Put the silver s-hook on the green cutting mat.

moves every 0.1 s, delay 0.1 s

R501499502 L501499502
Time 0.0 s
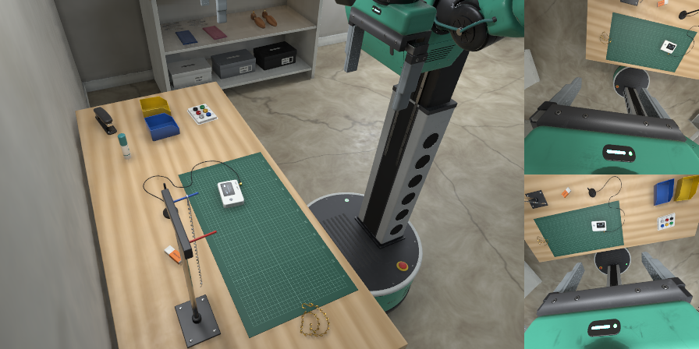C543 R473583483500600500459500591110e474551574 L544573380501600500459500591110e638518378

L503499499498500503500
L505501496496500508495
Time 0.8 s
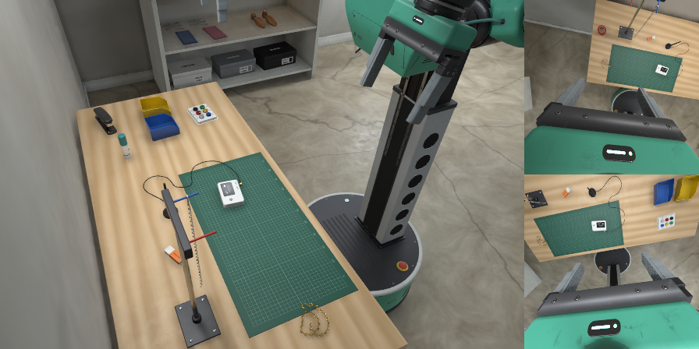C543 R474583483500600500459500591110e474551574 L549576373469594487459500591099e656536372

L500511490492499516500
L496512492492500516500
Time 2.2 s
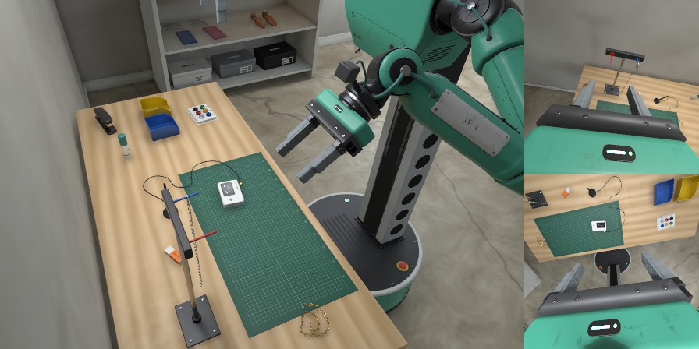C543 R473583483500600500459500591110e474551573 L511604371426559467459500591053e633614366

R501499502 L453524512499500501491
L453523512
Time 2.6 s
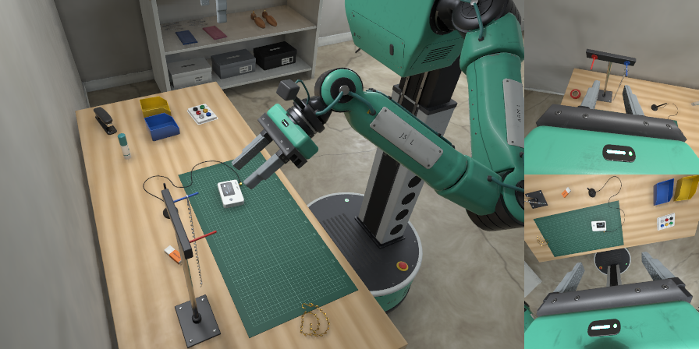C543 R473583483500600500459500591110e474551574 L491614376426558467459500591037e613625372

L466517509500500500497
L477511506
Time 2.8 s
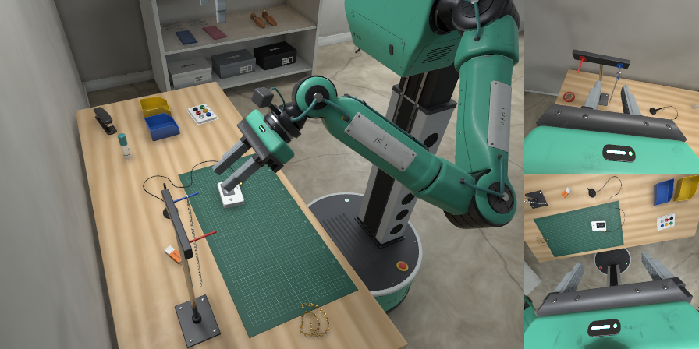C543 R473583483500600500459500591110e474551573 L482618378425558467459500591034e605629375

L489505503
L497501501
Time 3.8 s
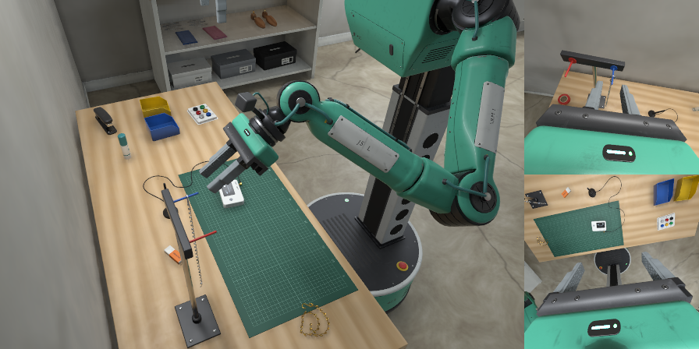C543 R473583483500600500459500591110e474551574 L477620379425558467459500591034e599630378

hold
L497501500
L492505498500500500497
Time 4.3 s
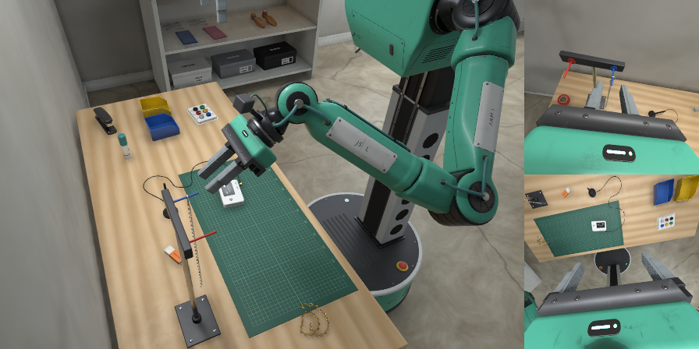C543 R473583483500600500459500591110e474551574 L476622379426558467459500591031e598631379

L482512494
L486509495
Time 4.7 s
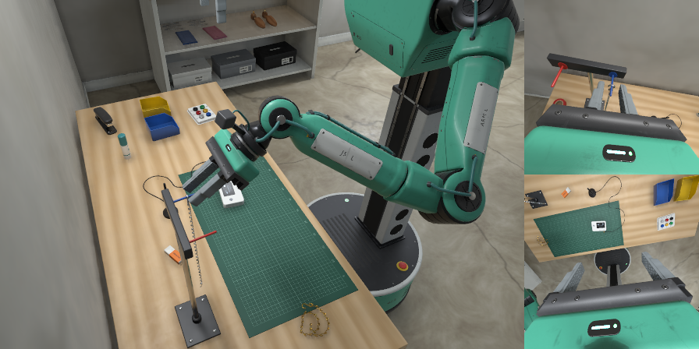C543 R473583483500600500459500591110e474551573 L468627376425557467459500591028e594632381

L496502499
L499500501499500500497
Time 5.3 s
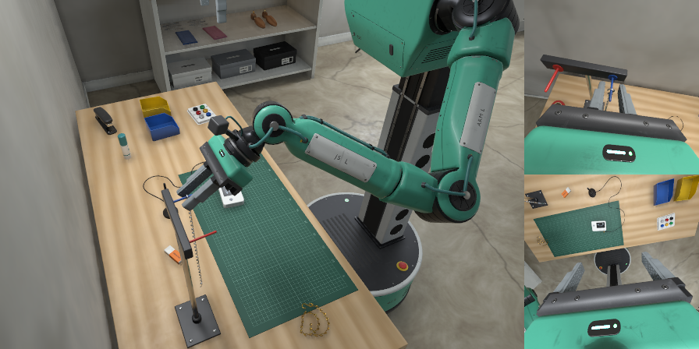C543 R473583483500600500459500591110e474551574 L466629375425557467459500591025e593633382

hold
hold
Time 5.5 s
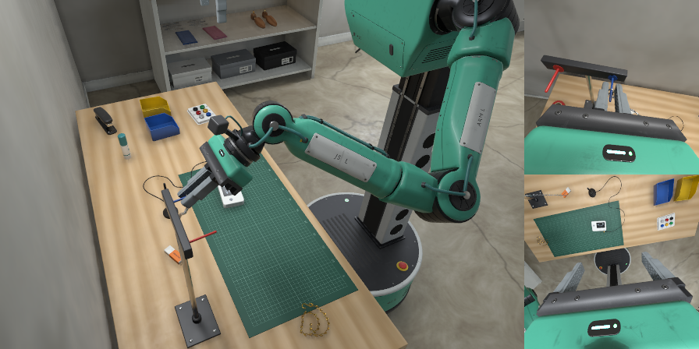C543 R473583483500600500459500591110e474551574 L466628375425557467459500591012e593632382

hold
L506497503
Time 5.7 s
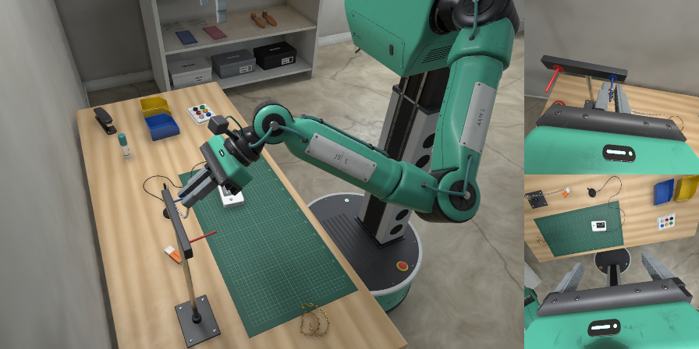C543 R473583483500600500459500591110e474551574 L466628375425557467459500591012e593632382

L512496506
L518495509
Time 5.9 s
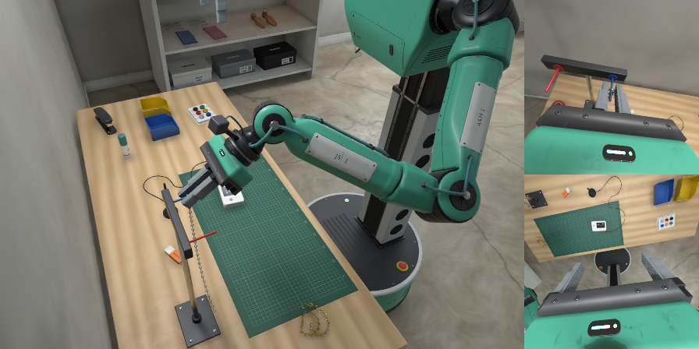C543 R473583483500600500459500591110e474551574 L467628375425557467459500591012e593633382

L523496511500500499500
L529497513500502497500
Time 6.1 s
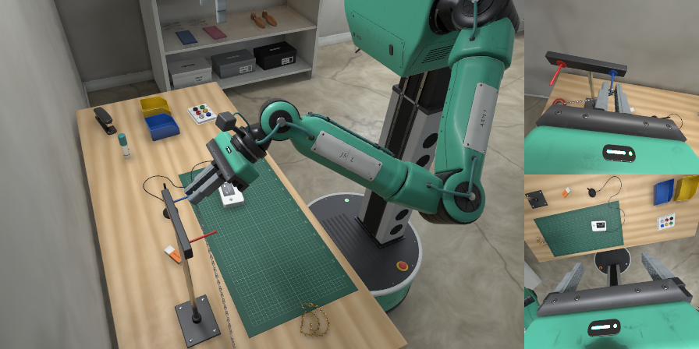C543 R473583483500600500459500591110e474551574 L470628377425557467459500591012e596633381

L534499513501504493500e521492489
L542503511502505489500e527487485
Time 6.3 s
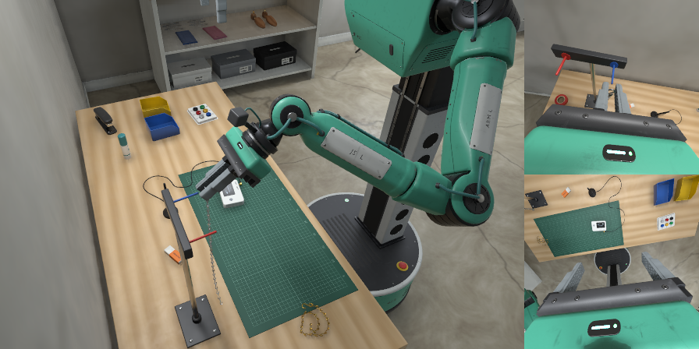C543 R473583483500600500459500591110e474551574 L476627379426559467460501592012e600633380

L549509509503507486500
L548520510503508484500
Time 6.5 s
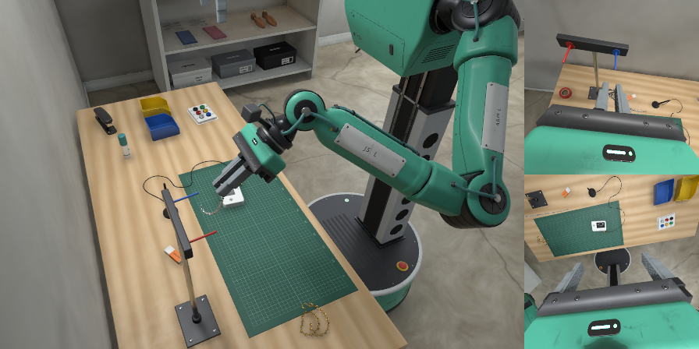C543 R473583483500600500459500591110e474551574 L484628381429564470463503593012e606630376

L541531514503508484500
L526542519503508484500
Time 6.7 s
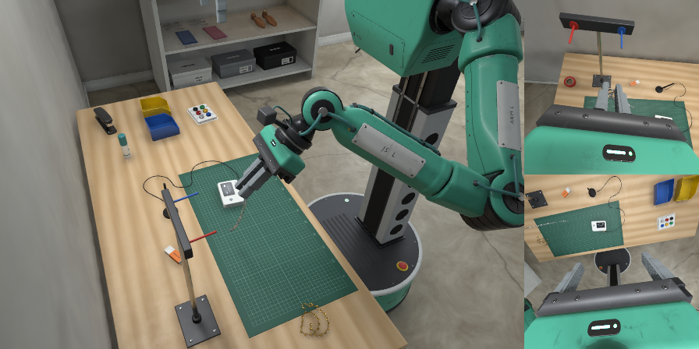C543 R473583483500600500459500591110e474551574 L494632383435572476469505595012e613628374

L511548523503508484500
L501550525503508483500
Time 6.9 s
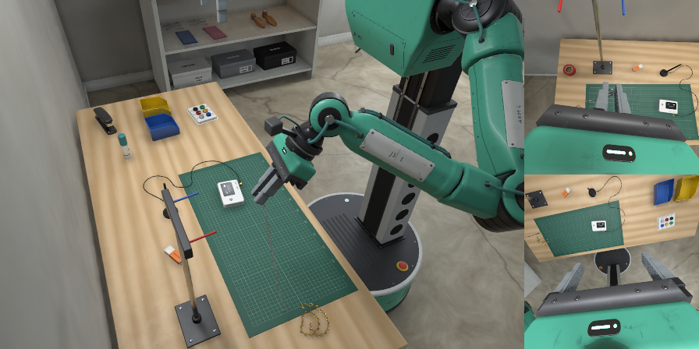C543 R474583483500600500459500591110e474551574 L501640386442579481476506597012e617627373

L497549526503507483500
L496548526503507484500
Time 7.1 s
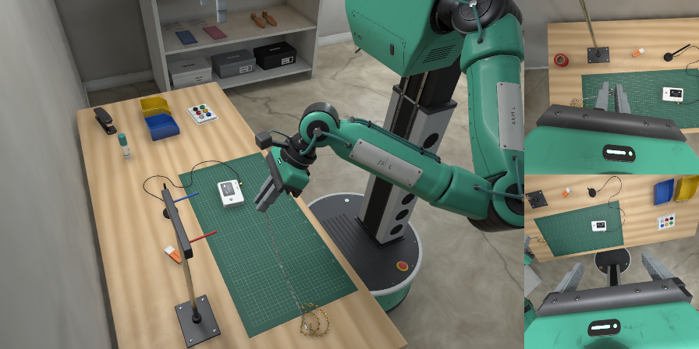C543 R473583483500600500459500591110e474551573 L501651391452586485482507598012e614630375

L497549526503508485500
L497549525503508485500
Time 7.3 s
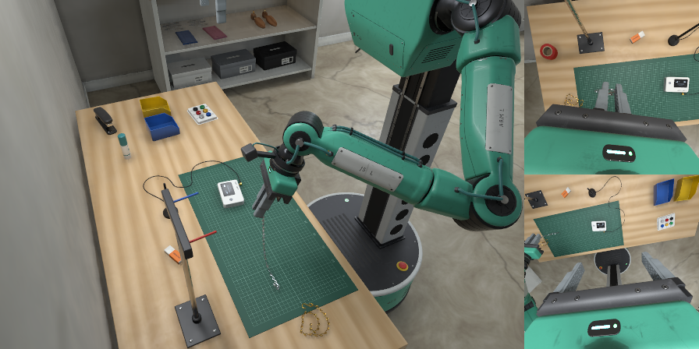C543 R473583483500600500459500591110e474551573 L500662396462592489488507599012e609633378

L497548525503508484500
L497547525503508484500
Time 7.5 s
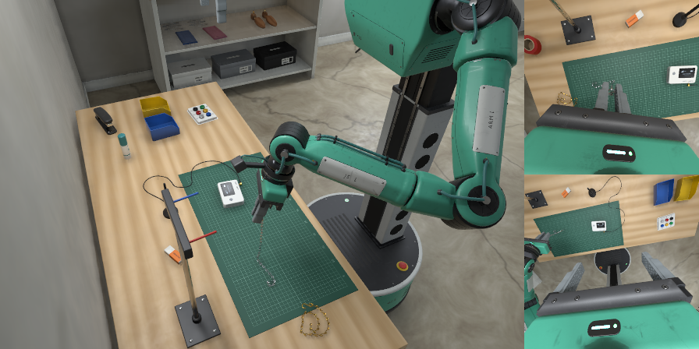C543 R473583483500600500459500591110e474551573 L500672401471596493494505600012e604636381

L497547525503508485500
L497545524502507486500
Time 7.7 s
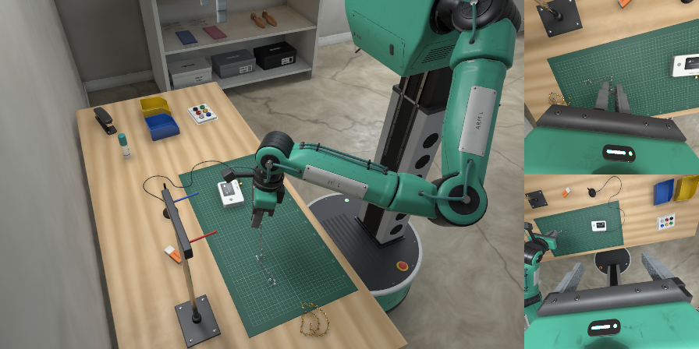C543 R473583483500600500459500591110e474551574 L499683406483598496501504600012e598639385

L496541522502506488500
L496535521501504492500
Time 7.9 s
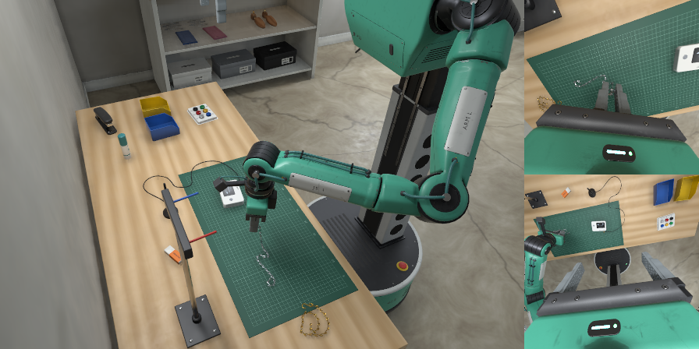C543 R473583483500600500459500591110e474551574 L498693411493600499507502600012e592641390

L495531521
L494527521
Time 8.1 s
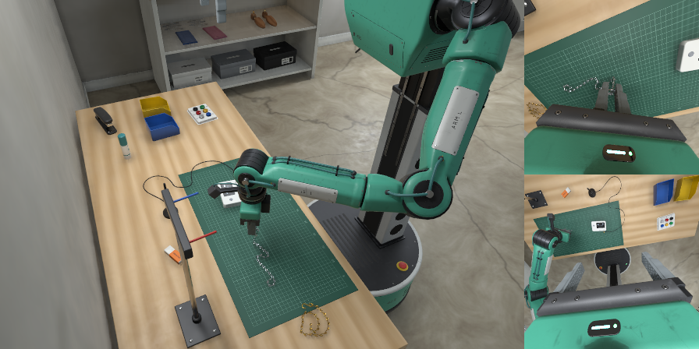C543 R473583483500600500459500591110e474551574 L497701416500600500510500599012e588643394

L494525521
L495519516
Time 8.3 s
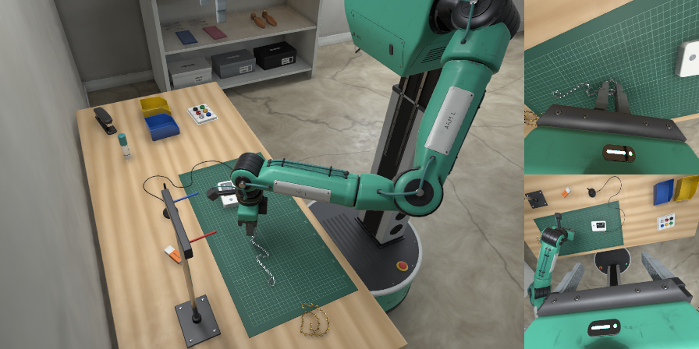C543 R473583483500600500459500591110e474551574 L495707420501600500510500599012e586646398

L497513512
L498506506
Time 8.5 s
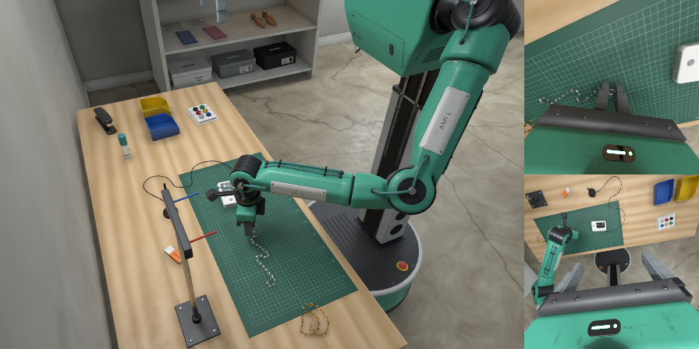C543 R473583483500600500459500591110e474551574 L494711424501600500510500599012e584648401

hold
hold
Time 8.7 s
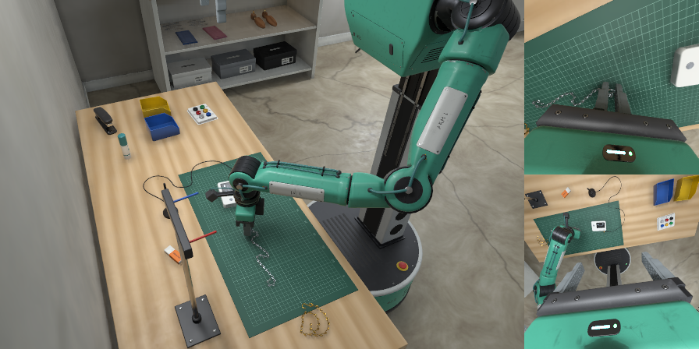C543 R473583483500600500459500591110e474551574 L494713425500600500510500599012e584648402

hold
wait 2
L501499500
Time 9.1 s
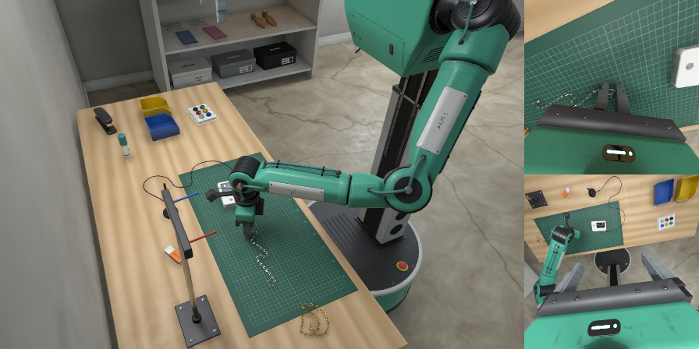C543 R473583483500600500459500591110e474551574 L493713425500600500510500599012e583648402

hold
hold
L501499500
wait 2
L501501501
L500503503
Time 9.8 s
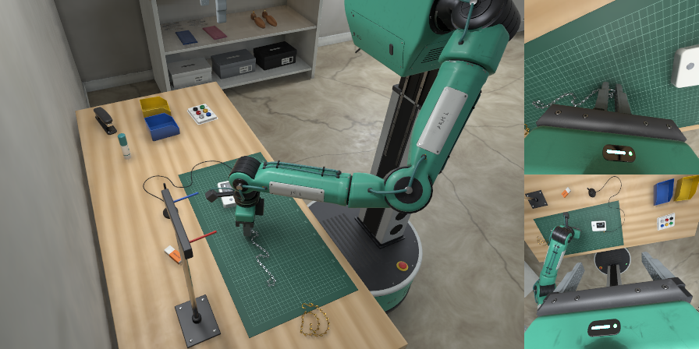C543 R473583483500600500459500591110e474551574 L494713425500600500510500599012e584648402

L500504503
L500503502500500500518
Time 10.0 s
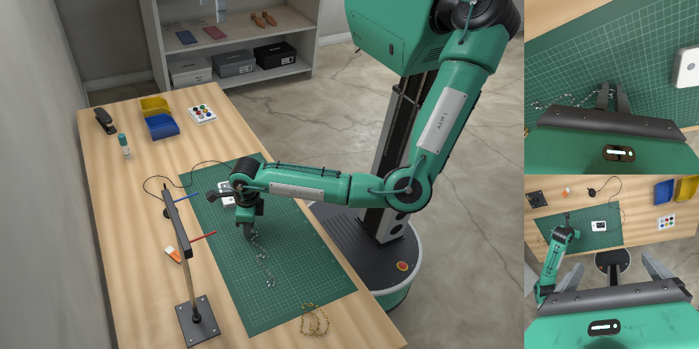C543 R473583483500600500459500591110e474551574 L493714425500600500510500599012e583648403

hold
hold
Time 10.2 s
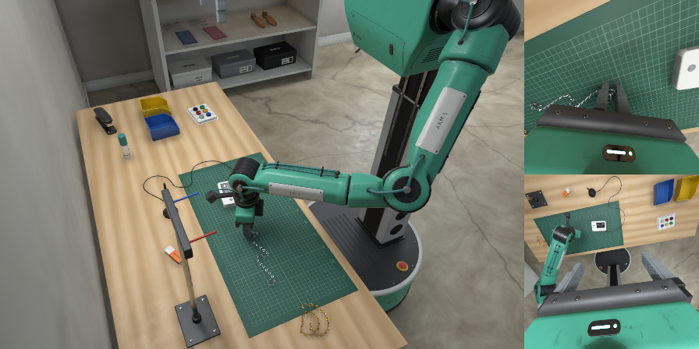C543 R473583483500600500459500591110e474551574 L493715426500600500510500599014e583649403

hold
L501498501
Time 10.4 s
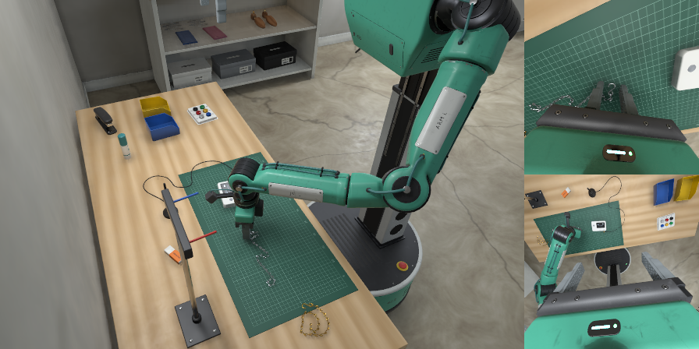C543 R473583483500600500459500591110e474551574 L493715426500600500510500599030e583649403

L501494501
L501488501500500500506
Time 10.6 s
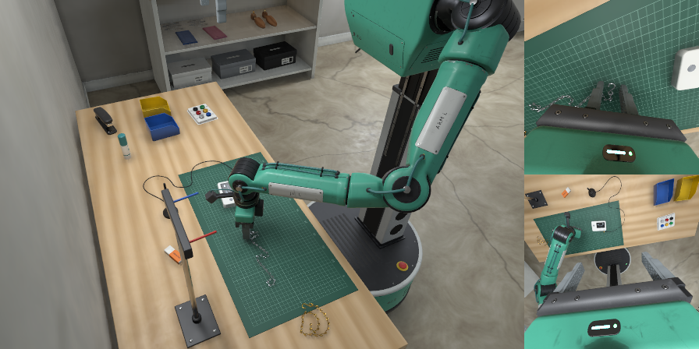C543 R473583483500600500459500591110e474551574 L493715426500600500510500599030e583649403

L501477501
L503467501500500500521e499491489
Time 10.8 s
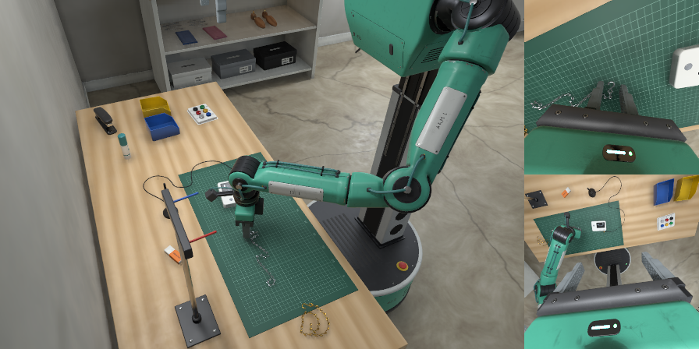C543 R473583483500600500459500591110e474551574 L493713426500600500510500599034e583648403

L506458502e500489486
L508455504500500500519
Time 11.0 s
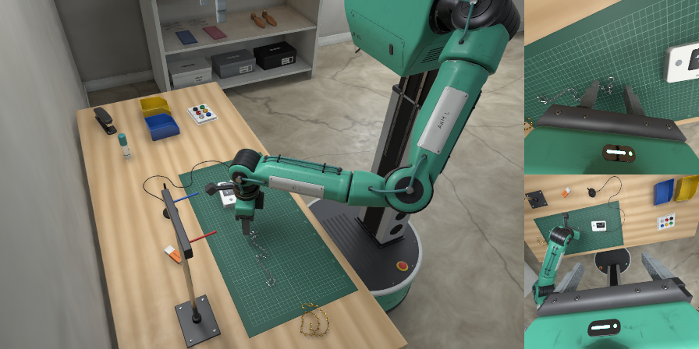C543 R473583483500600500459500591110e474551574 L494706426500600500510500599055e583647400

L510457505
L510463506500500500506
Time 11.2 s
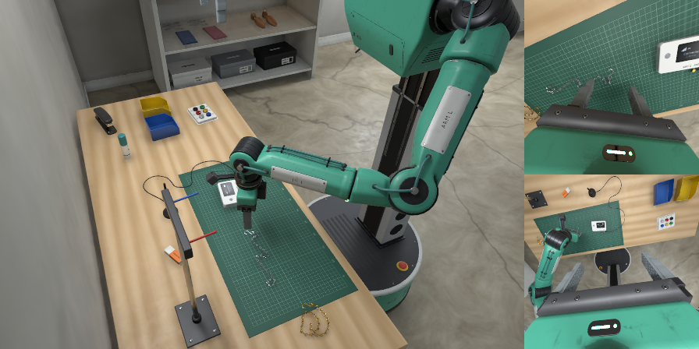C543 R473583483500600500459500591110e474551574 L495697427500600500510500599075e584645397

L509474505
L506484503
